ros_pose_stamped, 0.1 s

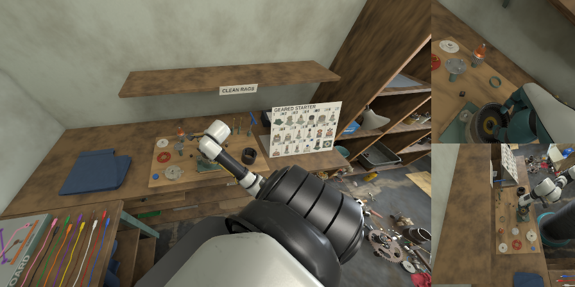R 412 -362 160, 1 5 -100, 85 -53 -2, 13, tips 15 29 125, 14 68 126, 7 44 73, -10 41 66, -21 39 60. Base. Head -44 49. Camera 49 -59 724, 47 -46 -75, -69 -72 0
pose: {position: {x: 0.4121, y: -0.3622, z: 0.1604}, orientation: {x: -0.875, y: -0.484, z: -0.016, w: 0.018}}
gripper: {position: 0.0126}
thumb: {thumb_x: 0.0150, thumb_y: 0.0285, thumb_z: 0.1245}
index: {index_x: 0.0144, index_y: 0.0684, index_z: 0.1259}
middle: {middle_x: 0.0067, middle_y: 0.0439, middle_z: 0.0735}
ring: {ring_x: -0.0097, ring_y: 0.0406, ring_z: 0.0656}
little: {little_x: -0.0209, little_y: 0.0388, little_z: 0.0600}
base: {forward: 0.0000, left: 0.0000, turn_left: 0.000}
head: {pan: -0.768, tilt: 0.847}

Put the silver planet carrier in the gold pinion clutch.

pose: {position: {x: 0.4121, y: -0.3622, z: 0.1628}, orientation: {x: -0.875, y: -0.484, z: -0.016, w: 0.019}}
gripper: {position: 0.0109}
thumb: {thumb_x: 0.0151, thumb_y: 0.0286, thumb_z: 0.1245}
index: {index_x: 0.0145, index_y: 0.0654, index_z: 0.1257}
middle: {middle_x: 0.0066, middle_y: 0.0432, middle_z: 0.0738}
ring: {ring_x: -0.0098, ring_y: 0.0406, ring_z: 0.0651}
little: {little_x: -0.0206, little_y: 0.0388, little_z: 0.0600}
head: {pan: -0.766, tilt: 0.847}
